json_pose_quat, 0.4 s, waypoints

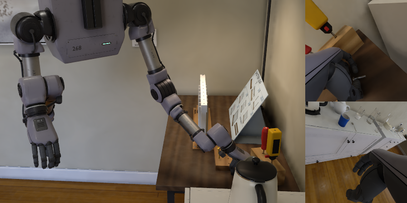R 369 -288 306, -13 -5 -99, 99 -1 -13, 44, tips 15 17 124, 23 76 125, 5 77 126, -13 77 121, -34 76 109. L 462 462 -3, 0 0 -100, -62 -79 0, 7, tips 16 -31 108, 22 -62 109, 5 -43 74, -11 -40 66, -27 -38 59. Base. Camera 1323 -488 853, -79 48 -37, 53 85 -3
{"right": {"position": [0.369, -0.288, 0.306], "rotation": [0.028, -0.706, -0.705, 0.062], "gripper": 0.044, "thumb": [0.015, 0.017, 0.124], "index": [0.023, 0.076, 0.125], "middle": [0.005, 0.077, 0.126], "ring": [-0.013, 0.077, 0.121], "little": [-0.034, 0.076, 0.109]}, "left": {"position": [0.462, 0.462, -0.003], "rotation": [0.000, -0.945, 0.326, 0.000], "gripper": 0.007, "thumb": [0.016, -0.031, 0.108], "index": [0.022, -0.062, 0.109], "middle": [0.005, -0.043, 0.074], "ring": [-0.011, -0.040, 0.066], "little": [-0.027, -0.038, 0.059]}, "base": [0.000, 0.000, 0.000]}

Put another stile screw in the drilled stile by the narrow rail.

{"right": {"index": [0.023, 0.077, 0.125], "middle": [0.005, 0.078, 0.126], "ring": [-0.014, 0.077, 0.121]}, "left": {"position": [0.462, 0.461, -0.005], "rotation": [-0.001, -0.946, 0.325, 0.001], "gripper": 0.000, "thumb": [0.016, -0.036, 0.108], "index": [0.022, -0.054, 0.109], "ring": [-0.011, -0.040, 0.065]}}
